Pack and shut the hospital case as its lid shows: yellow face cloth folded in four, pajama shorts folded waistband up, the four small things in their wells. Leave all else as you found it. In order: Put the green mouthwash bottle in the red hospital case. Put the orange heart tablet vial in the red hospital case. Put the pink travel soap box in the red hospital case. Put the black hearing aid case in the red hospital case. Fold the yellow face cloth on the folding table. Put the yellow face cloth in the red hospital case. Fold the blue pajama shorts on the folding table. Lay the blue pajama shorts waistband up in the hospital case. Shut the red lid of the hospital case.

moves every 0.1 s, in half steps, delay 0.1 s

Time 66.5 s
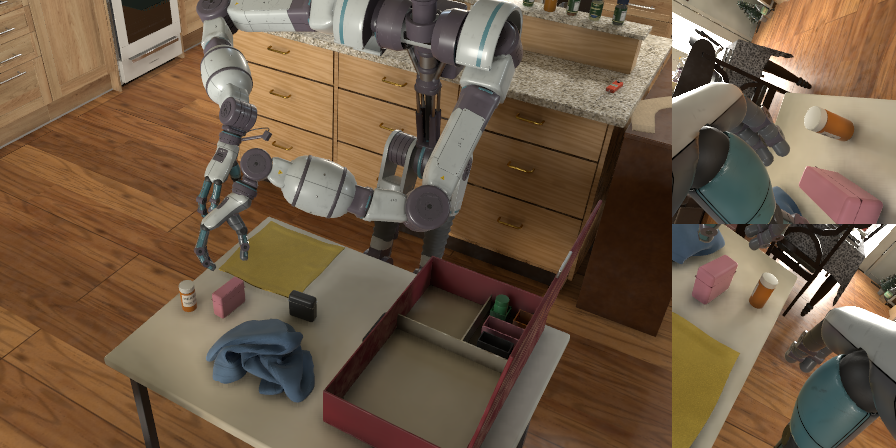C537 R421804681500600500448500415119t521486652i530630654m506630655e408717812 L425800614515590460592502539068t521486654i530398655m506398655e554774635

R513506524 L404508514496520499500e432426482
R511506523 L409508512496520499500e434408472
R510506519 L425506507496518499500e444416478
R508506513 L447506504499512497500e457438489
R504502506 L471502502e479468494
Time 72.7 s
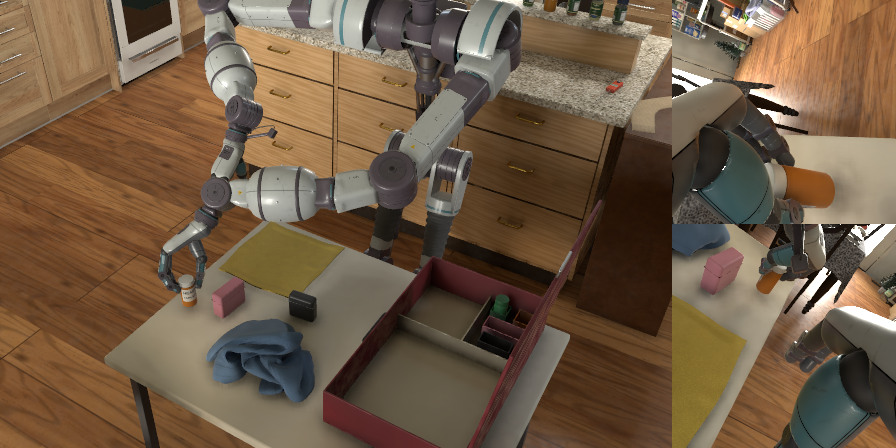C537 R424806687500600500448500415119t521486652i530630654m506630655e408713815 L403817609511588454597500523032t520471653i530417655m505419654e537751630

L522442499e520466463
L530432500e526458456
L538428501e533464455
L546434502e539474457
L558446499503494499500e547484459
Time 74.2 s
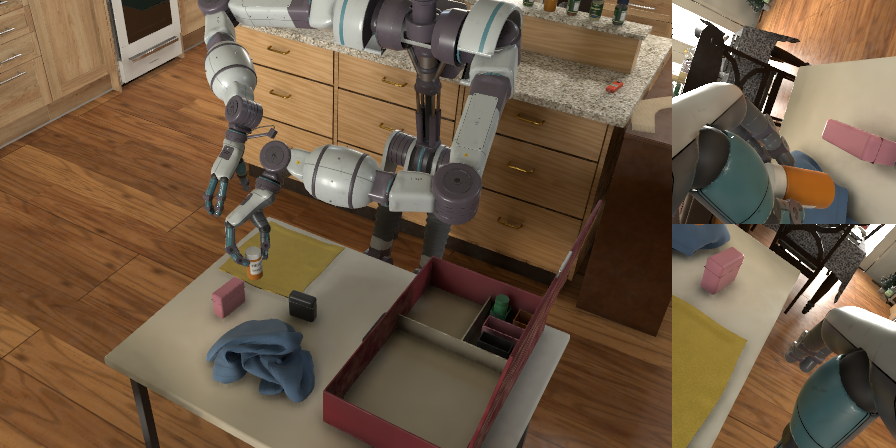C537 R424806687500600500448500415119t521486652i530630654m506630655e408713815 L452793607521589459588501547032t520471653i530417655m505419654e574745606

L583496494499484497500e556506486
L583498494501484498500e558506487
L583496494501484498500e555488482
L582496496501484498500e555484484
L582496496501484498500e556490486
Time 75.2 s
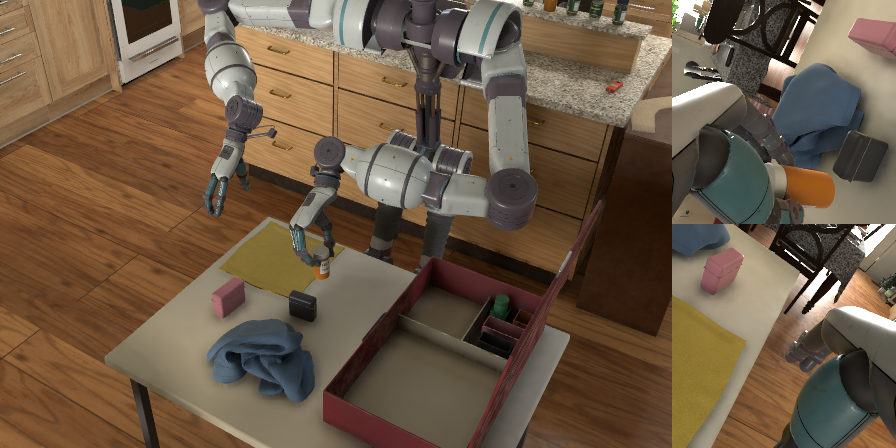C537 R424806687500600500448500415119t521486652i530630654m506630655e408713815 L494790604531589466573501569032t520471653i530417655m505419654e605744600

L582496496501484498500e561498501
L581496493501484498500e561496501
L582498491501484498500e563496501
L582498489501482498500e563496503
R500498500 L581496489501480498500e564494506
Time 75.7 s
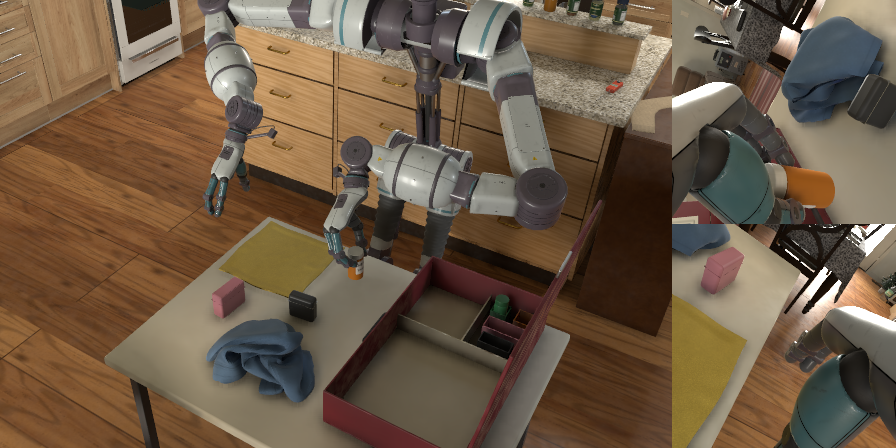C537 R424806687500600500448500415119t521486652i530630654m506630655e408713815 L516790603536589471562500578032t521471653i530417655m505419654e622743601

L581500489501480498500e563494508
L581500487499482497500e564492510
L582500485499482497500e566492511
L580498484500482500500e565488513
L579500486500480500500e565486513
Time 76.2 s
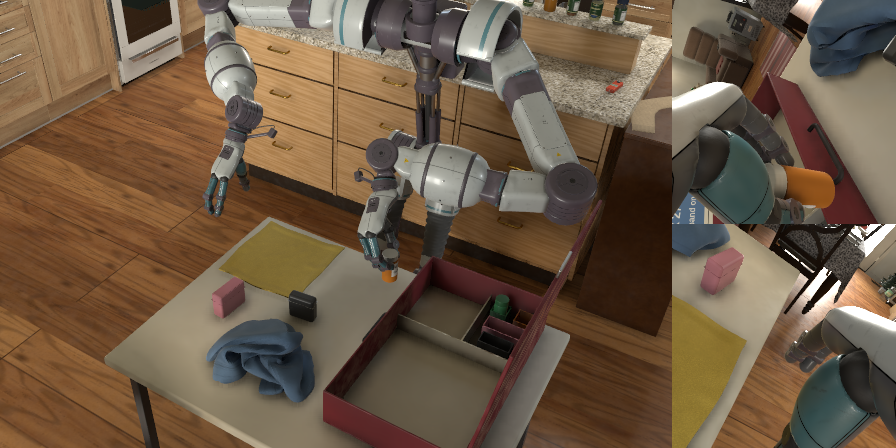C537 R424806687500600500448500415119t521486652i530630654m506630655e408713815 L537790600541589477549500587032t521471653i530417655m505419654e639741604

L581500487501482498500
L581500487501482498500
L581500487501482498500
L580498484500480500500
L580500484498482499500t501482496m501504499e565474521
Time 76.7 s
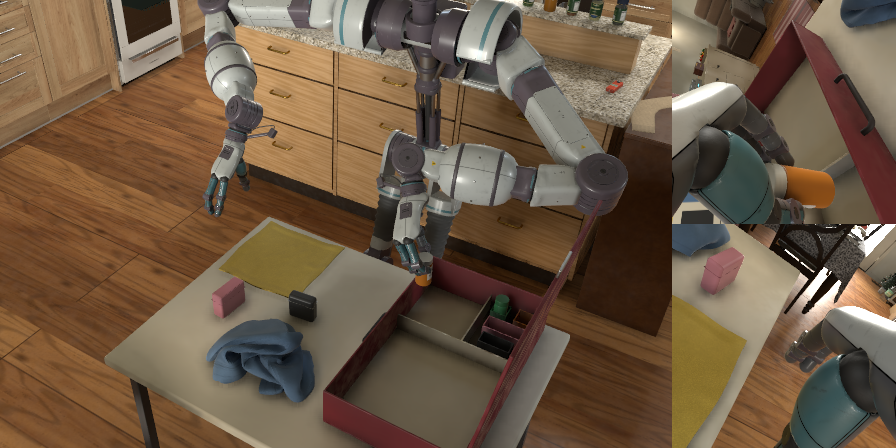C537 R424806687500600500448500415119t521486652i530630654m506630655e408713815 L558789596544589485534500594032t521471653i530417655m505419654e657737609

L582500485498482499500e564470523
L582498485501482498500
L582498485501480498500
L579500486500482500500
L579500486500482500500
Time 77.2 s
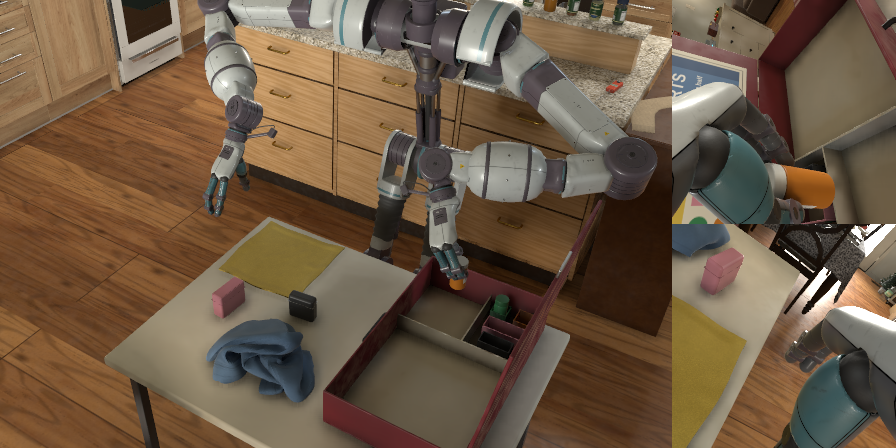C537 R424806687500600500448500415119t521486652i530630654m506630655e408713815 L579790593546588492518500598032t520471653i530417655m506419654e674730616

L582500485500482500500
L582500485501482498500
L582502485501480498500
L580502484500480500500
L580506484498480499500
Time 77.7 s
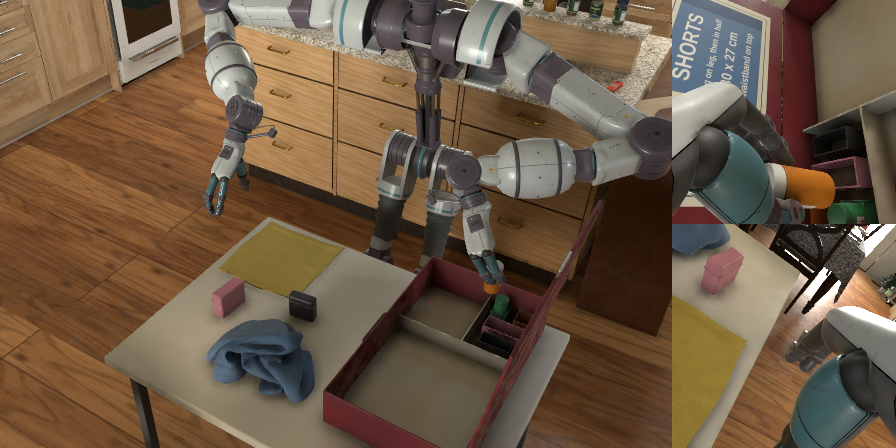C537 R424806687500600500448500415119t521486652i530630654m506630655e408713815 L600790589547588500501500600032t520471653i530417655m506419654e688721625

L578518483
L576528485500494500500
L565544485
L551554489500500500500
L532556493
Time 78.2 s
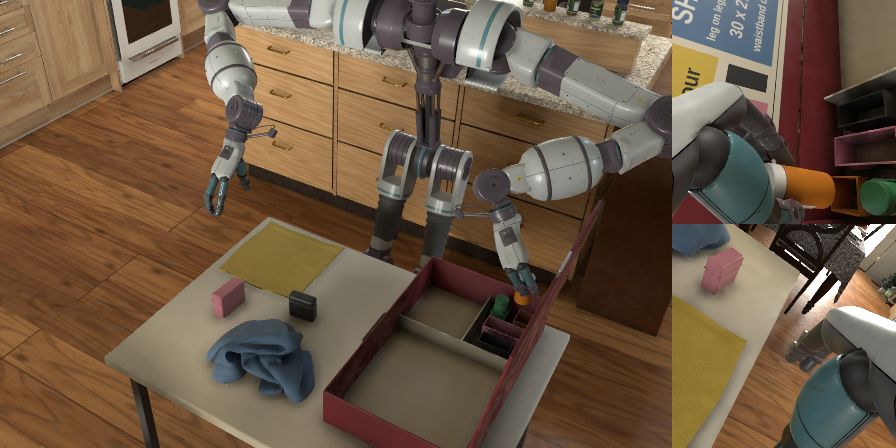C537 R424806687500600500448500415119t521486652i530630654m506630655e408713815 L617799586547588503495500600032t520471653i530417655m506419654e698713634

L517542495
L504524499
hold
Lt503483497i500515496
hold
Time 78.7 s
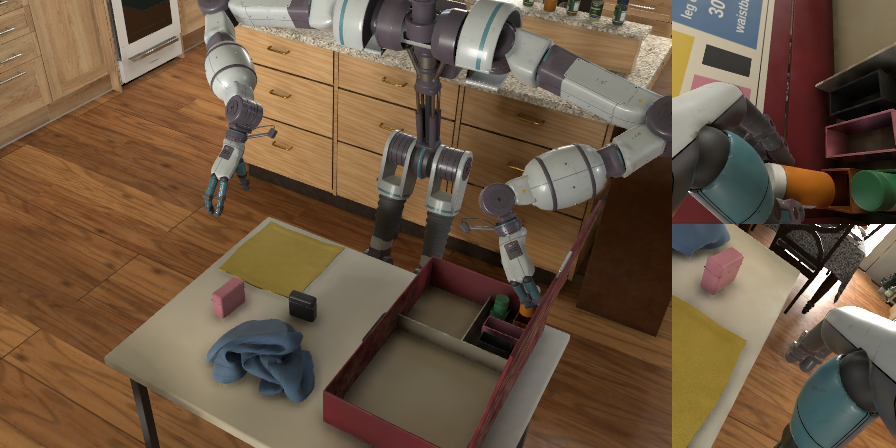C537 R424806687500600500448500415119t521486652i530630654m506630655e408713815 L620805585547588502495500600032t520471653i530418655m506419654e699714635

L500500500
L500502500
L498506499498500499500
L497510501496500499500
L497512501496500499500
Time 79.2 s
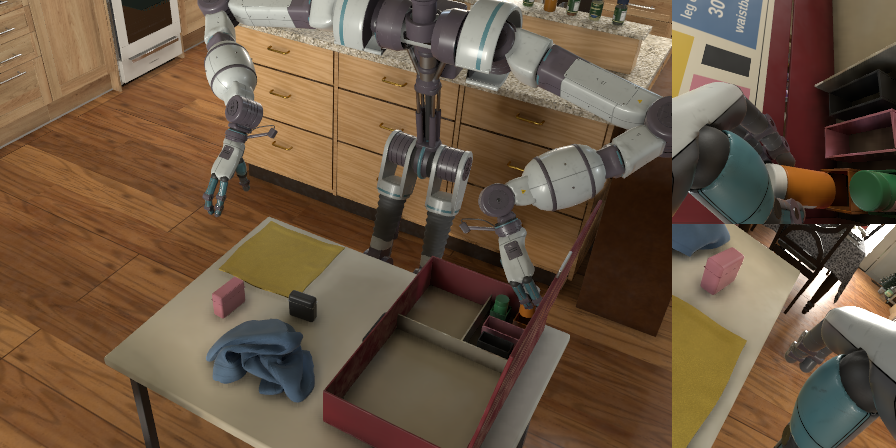C537 R424806687500600500448500415119t521486652i530630654m506630655e408713815 L619806585547588501495501600032t521471654i530418655m506419654e698715634

L499512502496500501500
L497512501496500501500
L497512501
L499508502498500499500
L499504502
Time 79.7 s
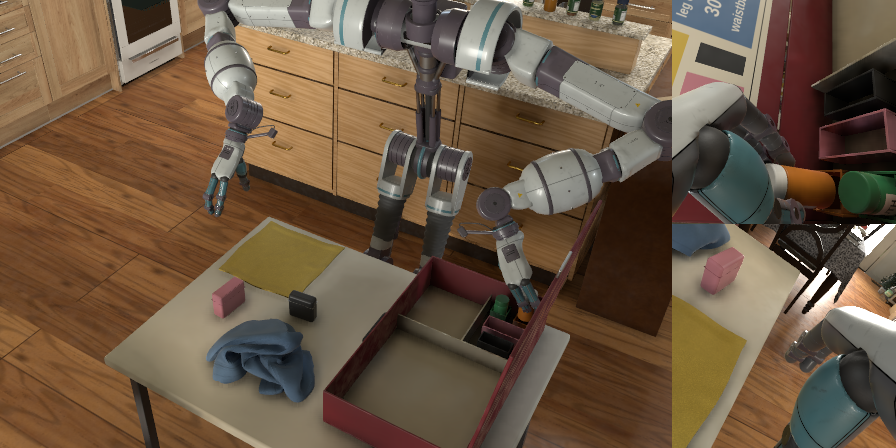C537 R424806687500600500448500415119t521486652i530630654m506630655e408713815 L619809586547588499495504600032t521471654i530418655m506419654e697717634

hold
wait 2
L500502500
L500506500
L500508500
L500508500
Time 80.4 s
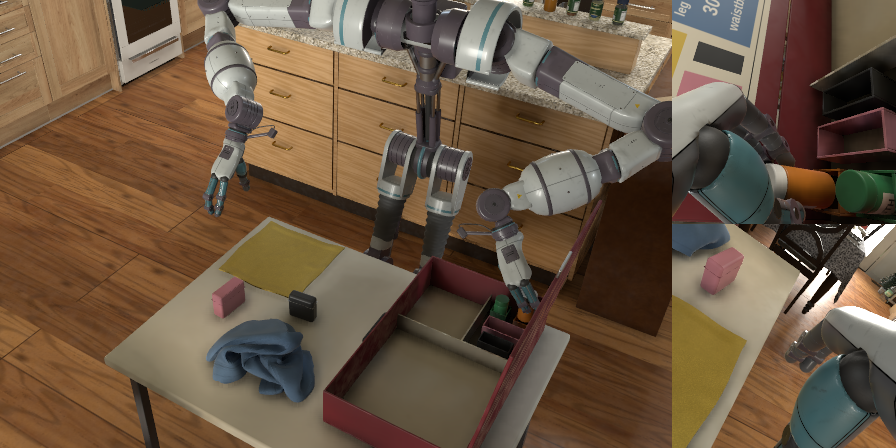C537 R424806687500600500448500415119t521486652i530630654m506630655e408713815 L619810586547588499495504600032t521471654i530418655m506419654e697717634

L500508500
L500510500
L500508500
L500508500
L500508500
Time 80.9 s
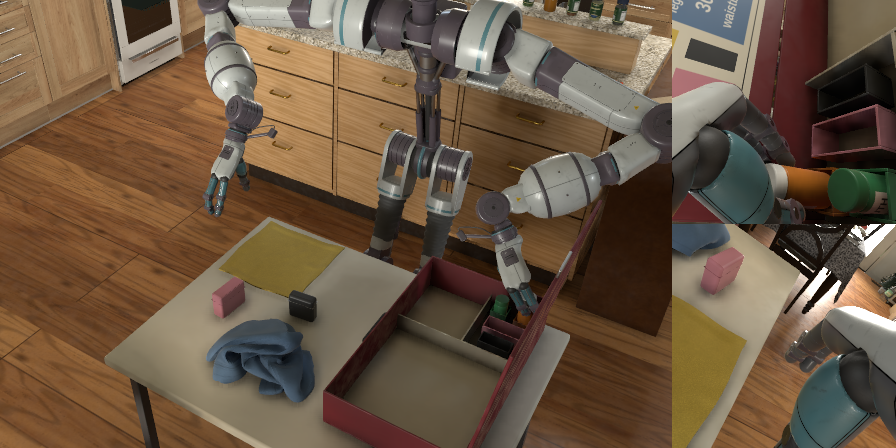C537 R424806687500600500448500415119t521486652i530630654m506630655e408713815 L619812586547588499495504600032t521471654i530418655m506419654e697718633

L500508500
L500508500
L500508500
L500510500
L500508500
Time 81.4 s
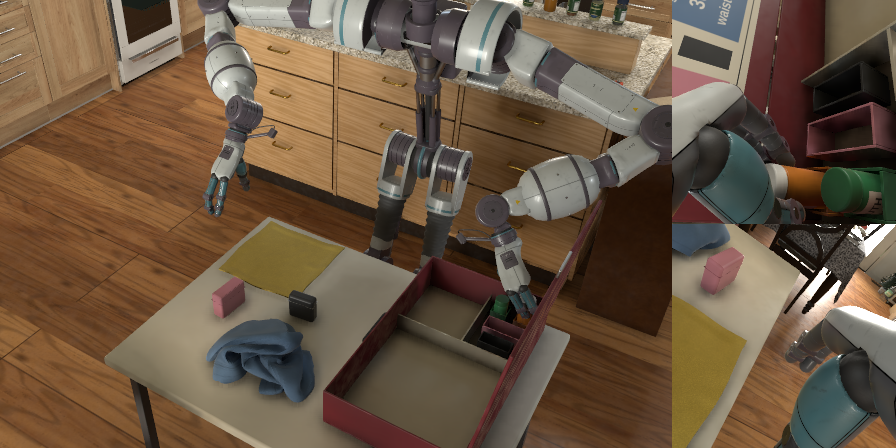C537 R424806687500600500448500415119t521486652i530630654m506630655e408713815 L619814586547588499495504600032t521471654i530418655m506419654e696719633

L499508502
L499508502
L500510500
L498508499
L498506499
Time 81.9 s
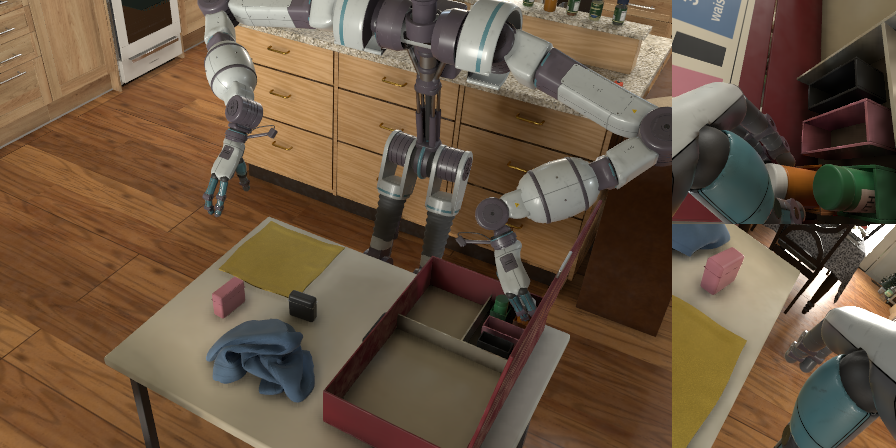C537 R424806687500600500448500415119t521486652i530630654m506630655e408713815 L619816586547588499495504600032t521471654i530418655m506419654e696721633

hold
hold
hold
Lt502491498i499507498m500502499
Lt500501500i500501500m500501500
Li500499500m500499500
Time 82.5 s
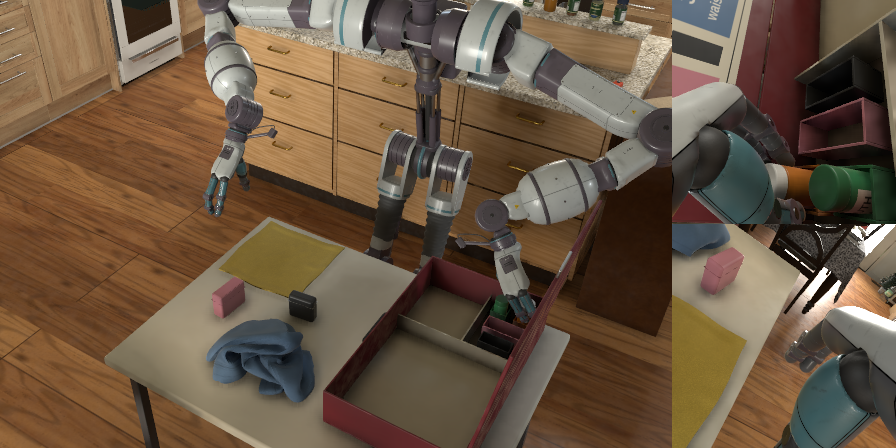C537 R424806687500600500448500415119t521486652i530630654m506630655e408713815 L619817586547588499495504600034t521472654i530417655m506419654e696721633

hold
Lt500500499i500499500m500498500
Lt500501500i500499500
Lt500505500i500495500m500494500
Lt500504500i500494499m500492500
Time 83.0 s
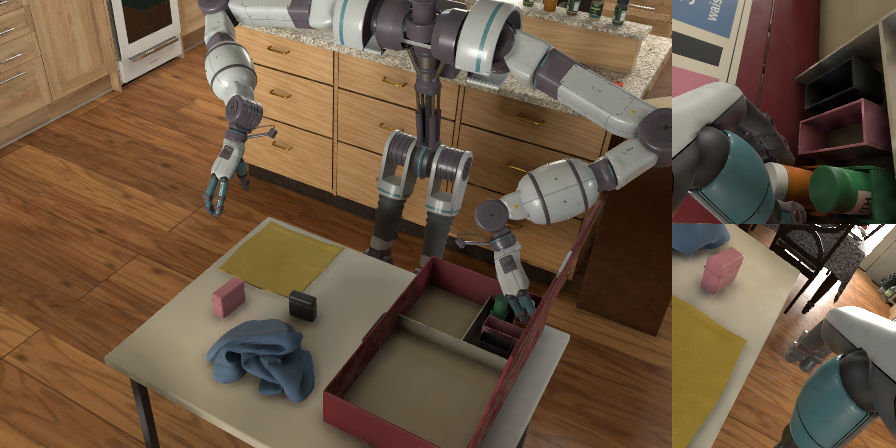C537 R424806687500600500448500415119t521486652i530630654m506630655e408713815 L619817586547588499495504600038t521474653i530414655m506416654e695721633

Lt500503500i500497500m500492500
Lt500502500m500493500
Li499501500m499495500
Lt500501500m499496501
hold
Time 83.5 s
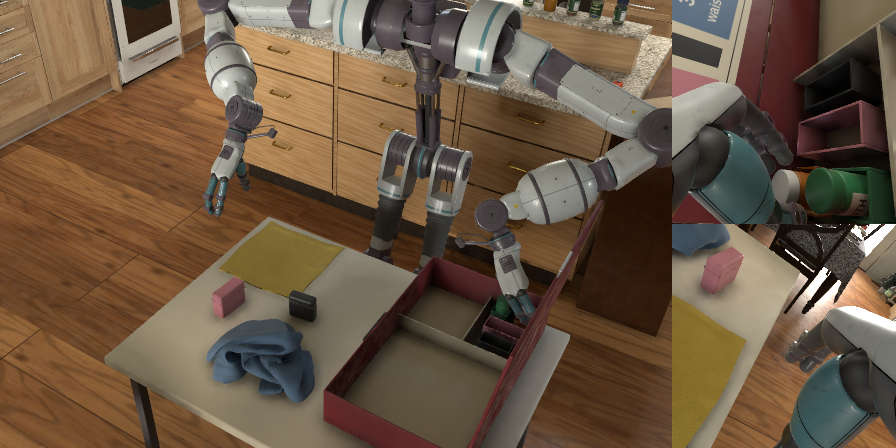C537 R424806687500600500448500415119t521486652i530630654m506630655e408713815 L619817586547588499495504600043t522474653i530411655m506410654e695721633

Lt500499500
Lt500498500i500501500m500499500
Lt500494499i500503499m500501499
Lt500491498i500505499m500503499
Lt500501500i500499500m500502500
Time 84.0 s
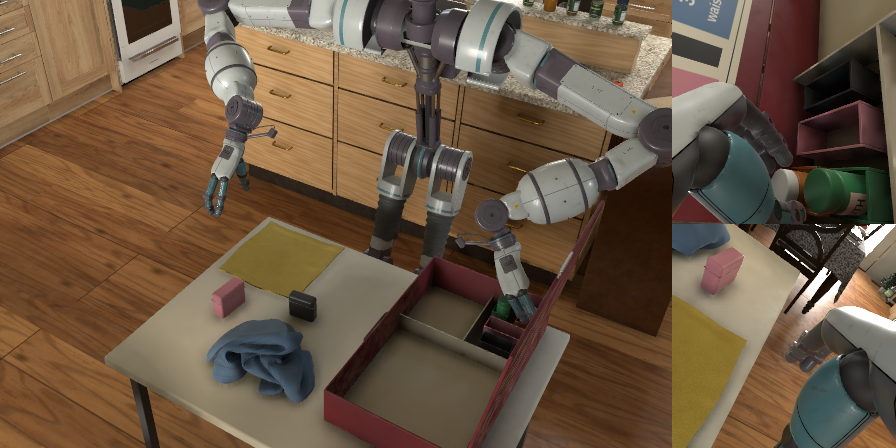C537 R424806687500600500448500415119t521486652i530630654m506630655e408713815 L619817586547588499495504600036t522468652i530414654m506410654e696721633

hold
L500496500m500500501
L500488500
L498476499
L496466501
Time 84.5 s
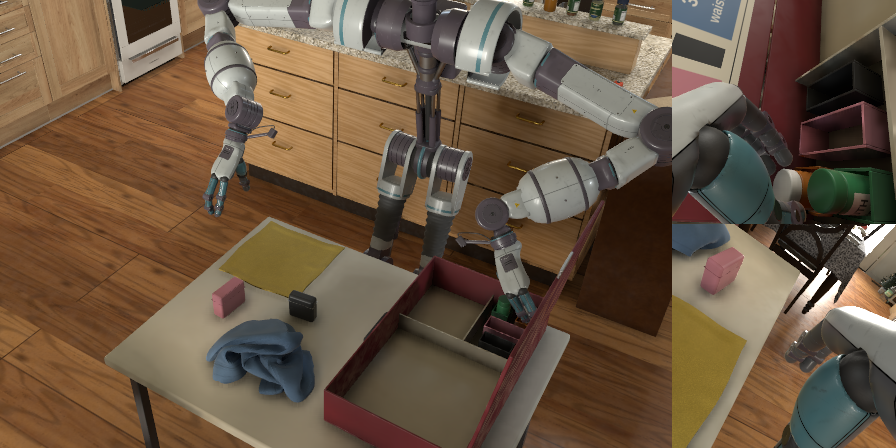C537 R424806687500600500448500415119t521486652i530630654m506630655e408713815 L619815586547588499495504600041t521473653i530412654m506411655e696720633

L496460501
L493458502
L489458500
L485460501
L485462501
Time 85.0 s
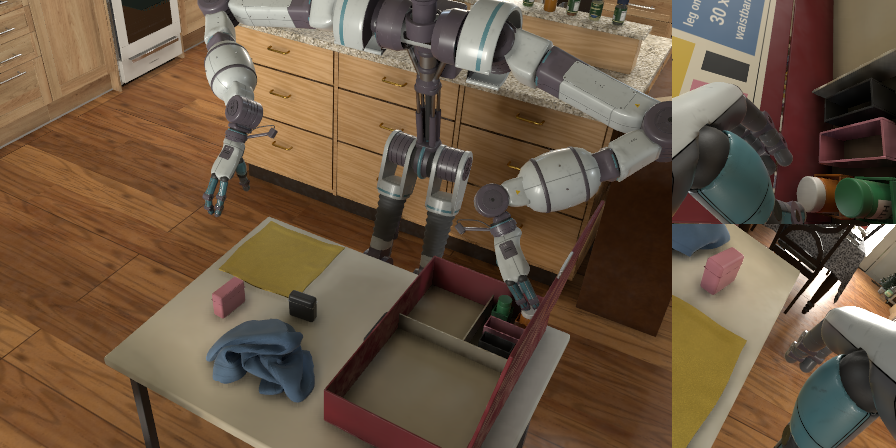C537 R424806687500600500448500415119t521486652i530630654m506630655e408713815 L617804586547588499495504600041t521473653i530412654m506411655e697717633

L485460501
L487464502e495488492
L489472500e494494494
L492482499e496496494
Le499500497
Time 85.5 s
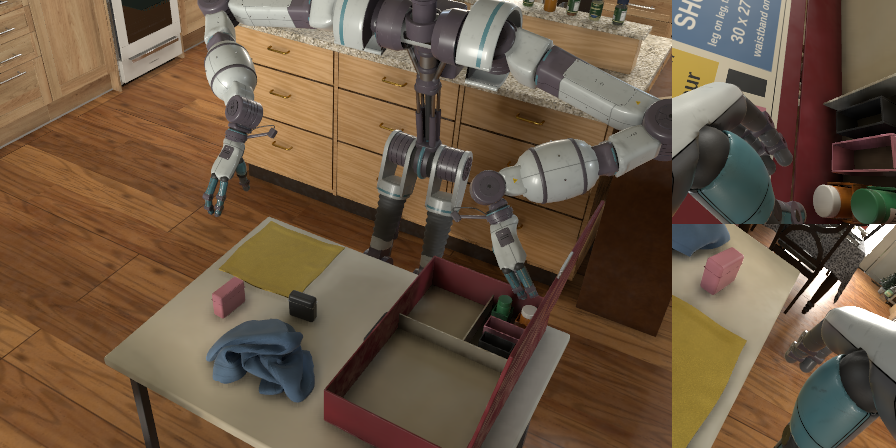C537 R424806687500600500448500415119t521486652i530630654m506630655e408713815 L613796586547588499495504600041t521473653i530412654m506411655e696715632

L500498500
hold
hold
hold
Le501512504
hold
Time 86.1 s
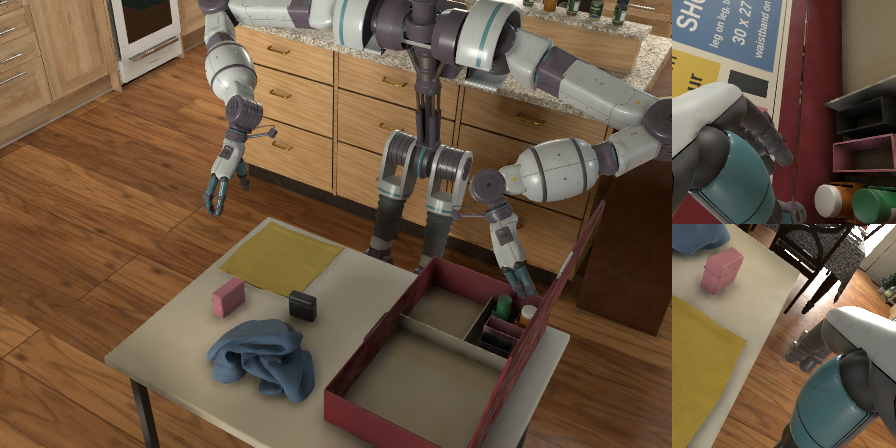C537 R424806687500600500448500415119t521486652i530630654m506630655e408713815 L613796586547588499495504600041t521473653i530412654m506411655e696716632

Le503520510
hold
Le501520509
Le503522510
hold
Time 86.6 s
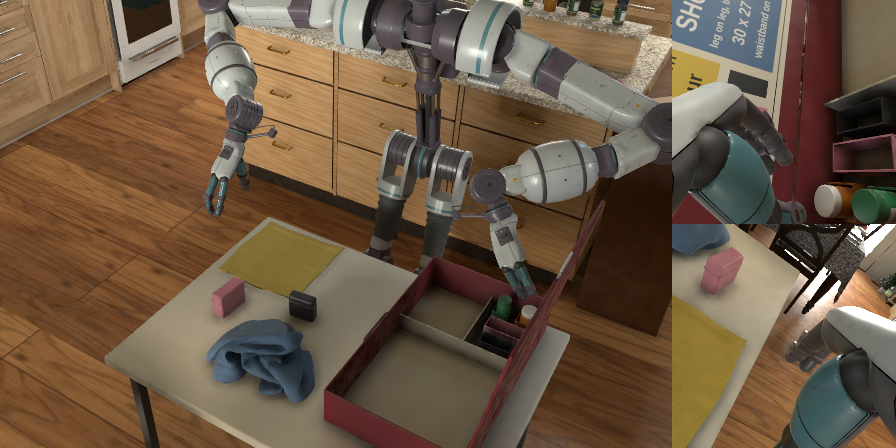C537 R424806687500600500448500415119t521486652i530630654m506630655e408713815 L613796586547588499495504600041t521473653i530412654m506411655e697720635

L498500499e501522509
Le502528511
Le502530513
Le502524511
Le502528513
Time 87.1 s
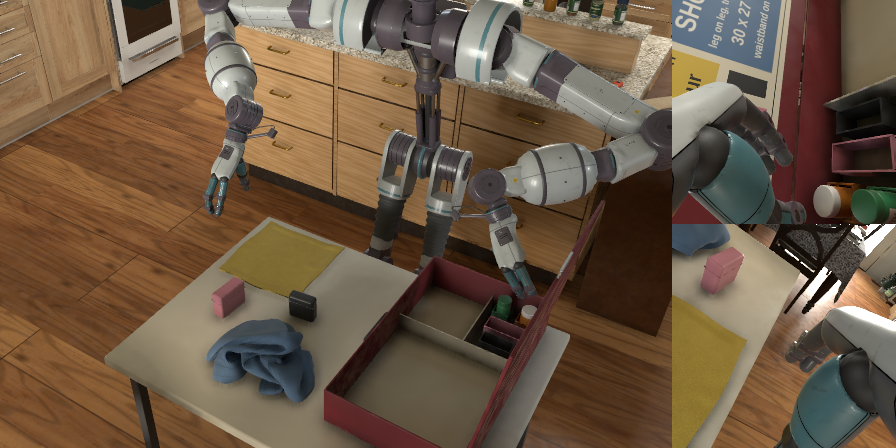C537 R424806687500600500448500415119t521486652i530630654m506630655e408713815 L613796586547588499495504600041t522473653i530412654m506411655e698726637

Le501534515
L500500500e500536517
Le500538519
Le499542521
Le498546523
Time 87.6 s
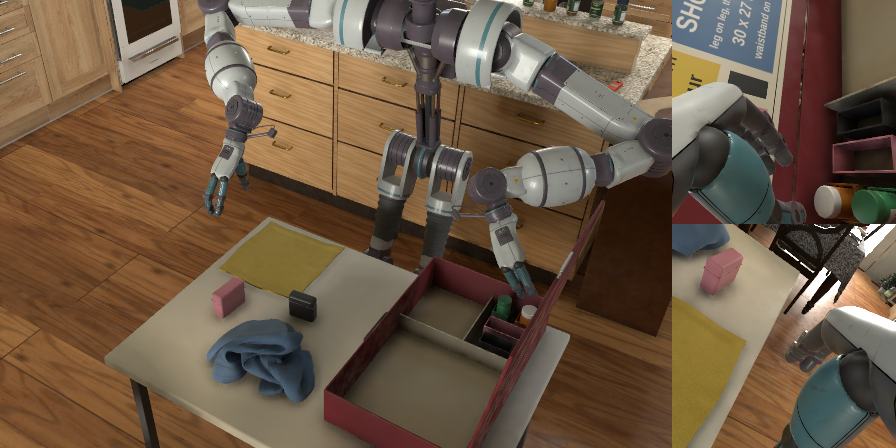C537 R424806687500600500448500415119t521486652i530630654m506630655e408713815 L613796586547588499495504600041t522473653i530412654m506411655e698735642

Le496550524
Le494554528
L498500499e492556529
Le489560530
Le486564533
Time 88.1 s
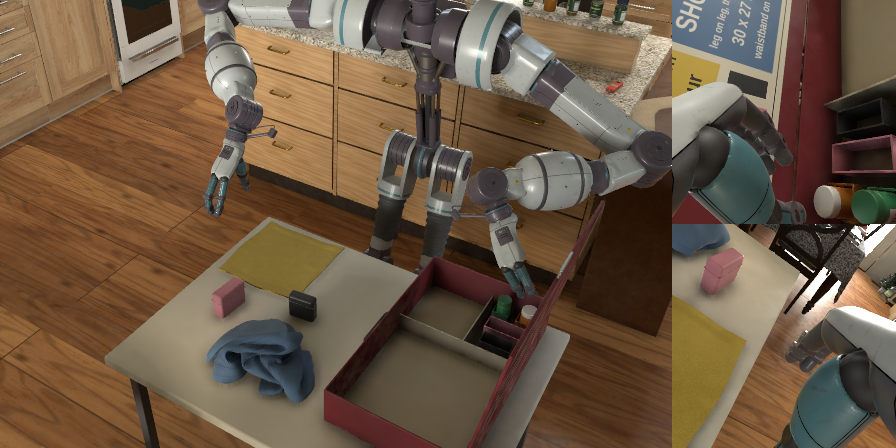C537 R424806687500600500448500415119t521486652i530630654m506630655e408713815 L613796586547588499495504600041t522473653i530412654m506411655e696749649

Le485566535
L500498500498502499500e480564537
Le482556532
hold
L500500500
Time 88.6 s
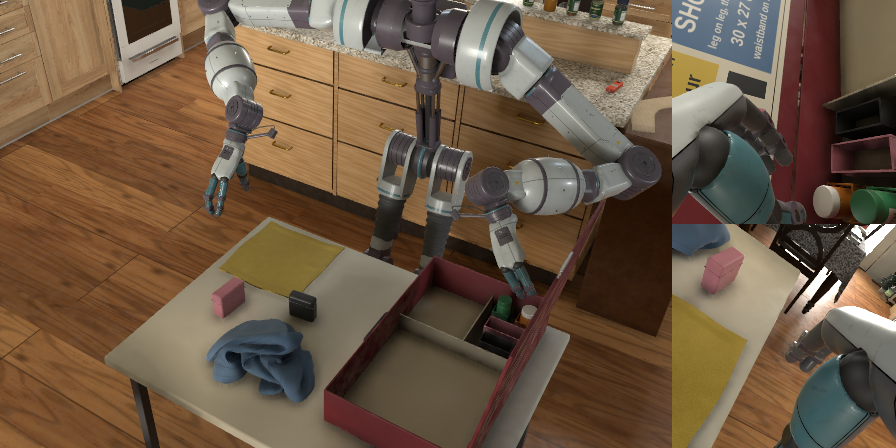C537 R424806687500600500448500415119t521486652i530630654m506630655e408713815 L613796586547588499495504600041t522473653i530412654m506411655e693763657

hold
hold
hold
L482498504502504501500t500502500i500497500m500498500
L459496509501508503500t500506500i500494500m500495500
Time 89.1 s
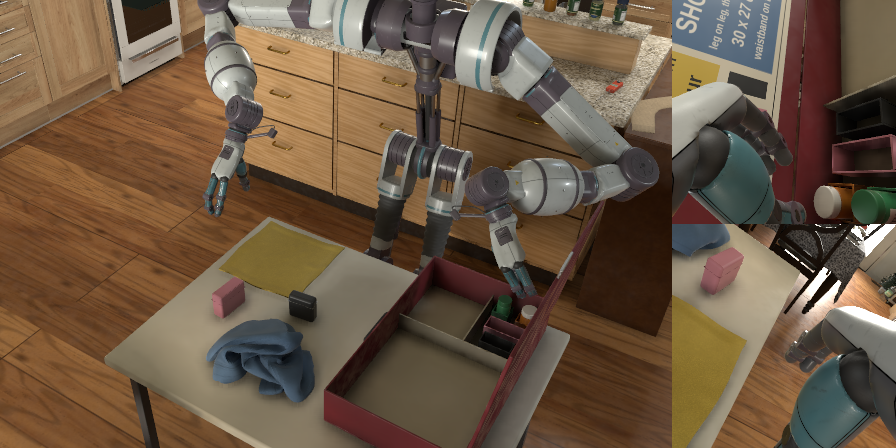C537 R424806687500600500448500415119t521486652i530630654m506630655e408713815 L612796586547588498496504600042t521473653i530411654m506410655e692763656

L433494514502514507500t500509500i500491500m500491500
L417494517503520510500t500510500i500491500m500491500
L408492518505522510500
L408492520505522510500i500497500m500497500
L408492520505522510500
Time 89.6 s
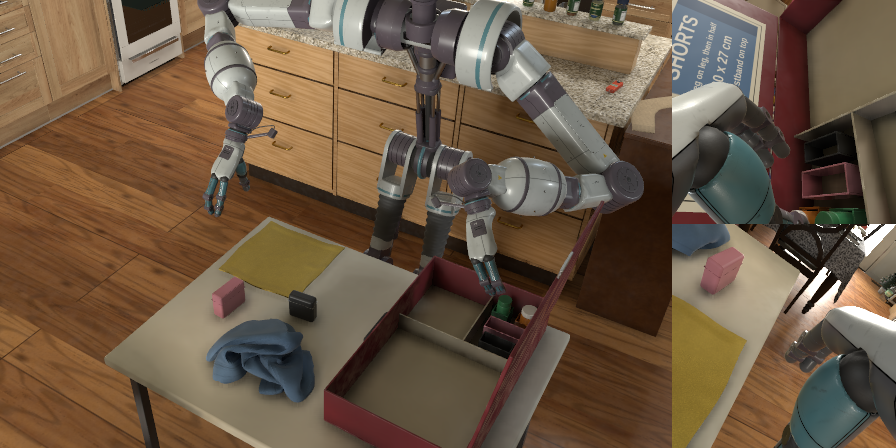C537 R424806687500600500448500415119t521486652i530630654m506630655e408713815 L592794590540591494512502599064t521484653i530400654m506400655e680772651

L408494518505522510500e446530478
L408494518505522510500e444528478
L408492518505522510500e444528480
L408494520505522510500e440530483
L407492517504522512500e440528483
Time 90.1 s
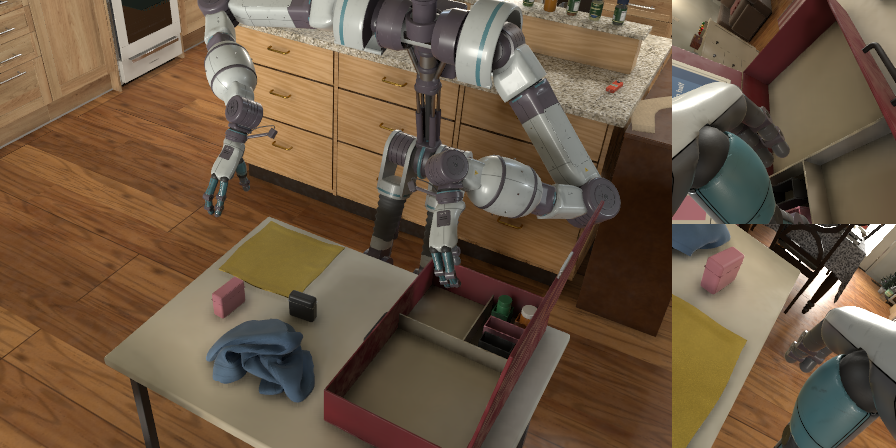C537 R424806687500600500448500415119t521486652i530630654m506630655e408713815 L567792595531594490532500595064t521485653i530400654m506399655e665780645

L408498518504524512500
L411502517505524510500
L414500514502528507500
L419502513501530503500
L421506512502532501500
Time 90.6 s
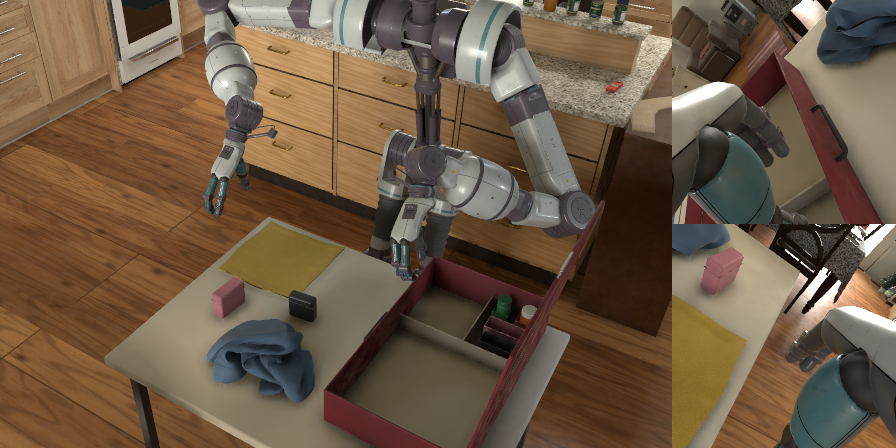C537 R424806687500600500448500415119t521486652i530630654m506630655e408713815 L544792599523596486553500585064t521485653i530400654m506399655e651785641

L422506510501534503500
L422508510501534503500
L424508511501534503500
L425508509504534501500
L425510509504534501500e461496479
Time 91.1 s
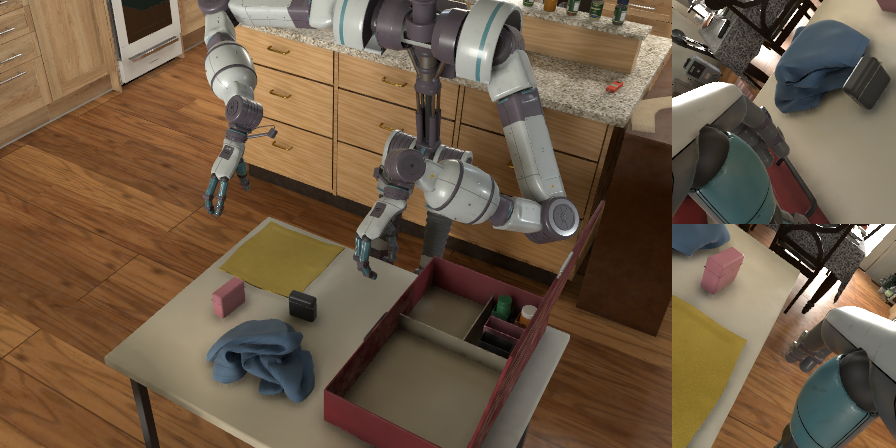C537 R424806687500600500448500415119t521486652i530630654m506630655e408713815 L524794601518597481576499566064t521485653i530400654m506399655e639786636

L423510508501532503500e461496479
L423510508501532503500
L424510511501534503500
L425508509501534503500
L425508509501534503500
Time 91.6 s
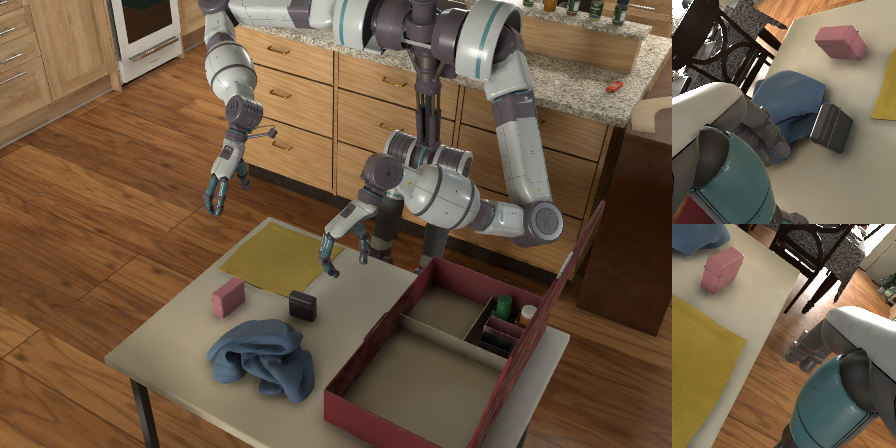C537 R424806687500600500448500415119t521486652i530630654m506630655e408713815 L504796604511597478591499541064t521485653i530400654m506399655e627786631

L423510508504534501500
L423510508504532501500
L423510506501532503500
L425510509501534503500
L425508507501534503500
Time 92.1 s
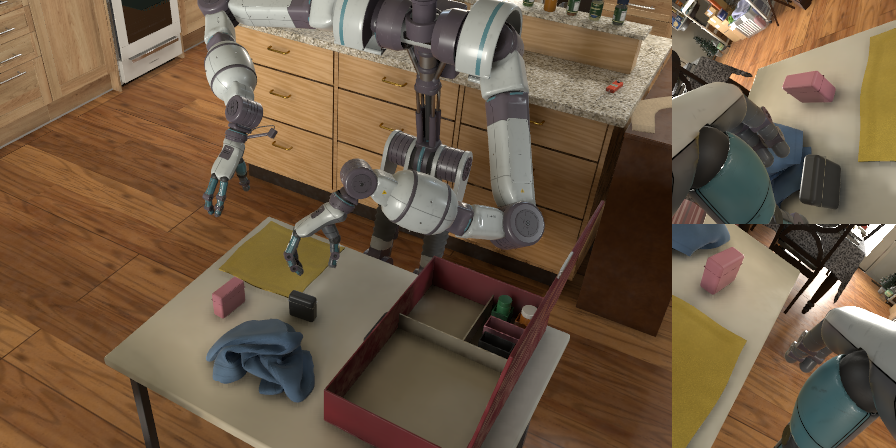C537 R424806687500600500448500415119t521486652i530630654m506630655e408713815 L484798606504597477599498512064t521485653i530400654m506399655e613784627

L423510508502534501500
L423510506502532501500
L423510508502532501500
L423508508501534503500
L425508509501534503500
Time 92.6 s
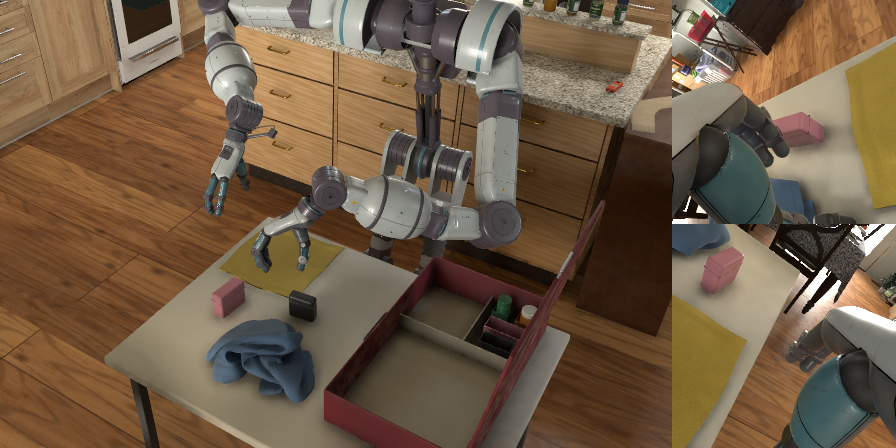C537 R424806687500600500448500415119t521486652i530630654m506630655e408713815 L463800608498597477598498482064t521485653i530400654m506399655e597779623

L423508506503532503500
L423508506504532501500
L423508508502534501500
L423508508499534502500
L425510509501532503500
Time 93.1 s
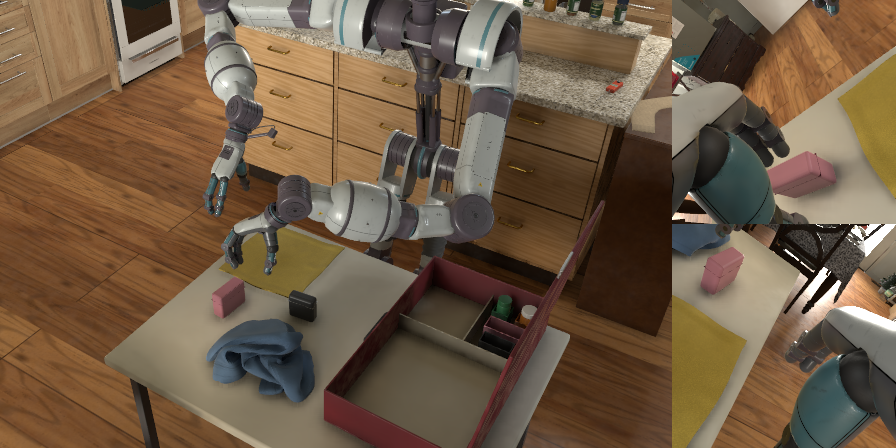C537 R424806687500600500448500415119t521486652i530630654m506630655e408713815 L443802610491598481589499454064t521485653i530400654m506399655e578773622

L439508506502526501500
L456502503502518501500
L478500503500510500500
L493500502
L500500500
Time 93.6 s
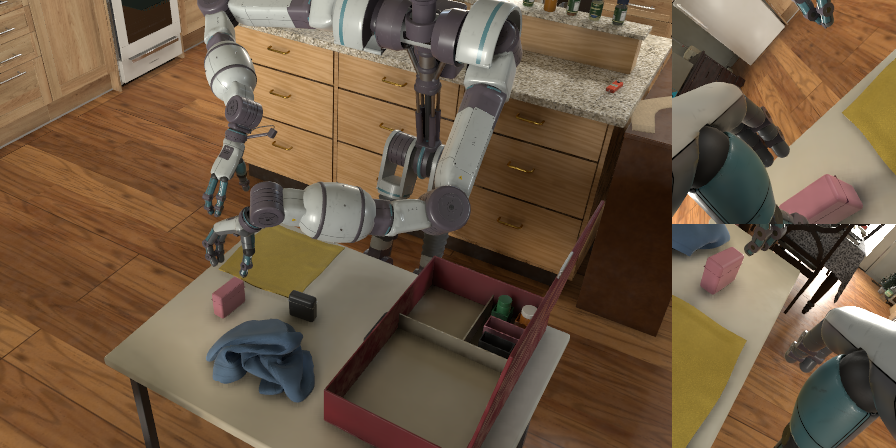C537 R424806687500600500448500415119t521486652i530630654m506630655e408713815 L433803611488598483581500441064t521485653i530400654m506399655e567769623

hold
L501502498t500497500i500502500m500502500
L499510497t500498500i500501500m500501500
L499522497t500494500i500503500m500502499
L498536495t500499500i500501500m500502500
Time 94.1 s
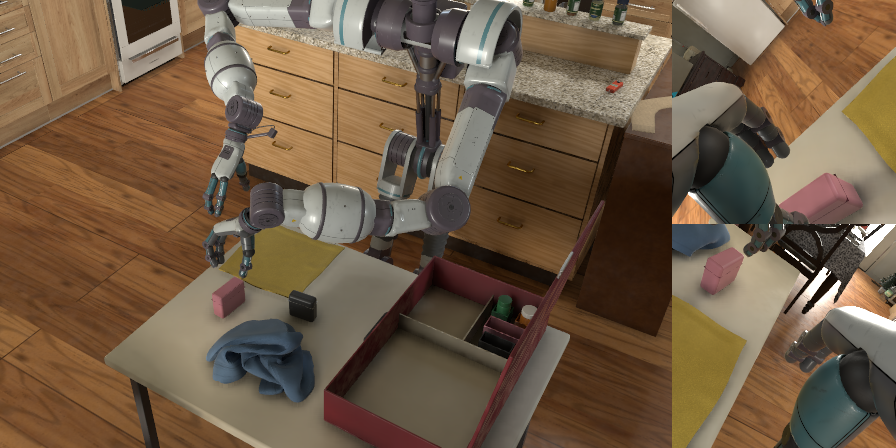C537 R424806687500600500448500415119t521486652i530630654m506630655e408713815 L433806611488598483581500442060t521482653i530401654m506401654e567770624

L496544492t500498500i500501500m500501500
L495550492t500493500i500505500m500503500
L495550492t500501500i500500501m500501500
L496550492499502502500t500495500i500504500m500503500
L496548492t500503500i500499500m500501500
